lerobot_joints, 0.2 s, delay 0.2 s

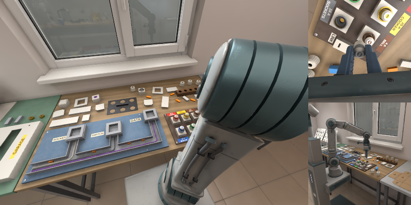R joints 36 -3 -9 120 -1 63 13, 303 -247 122, 0 0 -100, 85 53 0, 19. Torso joints 355. Base. Camera 1 125 550, 68 -22 -70, -31 -95 0
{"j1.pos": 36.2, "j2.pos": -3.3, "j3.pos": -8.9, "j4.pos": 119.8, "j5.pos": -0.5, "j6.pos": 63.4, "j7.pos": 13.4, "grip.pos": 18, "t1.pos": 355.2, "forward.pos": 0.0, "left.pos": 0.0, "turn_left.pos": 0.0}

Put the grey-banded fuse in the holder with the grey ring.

{"j1.pos": 38.1, "j2.pos": -8.2, "j3.pos": -11.7, "j4.pos": 128.5, "j5.pos": -2.1, "j6.pos": 59.7, "j7.pos": 9.7, "grip.pos": 0, "t1.pos": 355.3, "forward.pos": 0.0, "left.pos": 0.0, "turn_left.pos": 0.0}
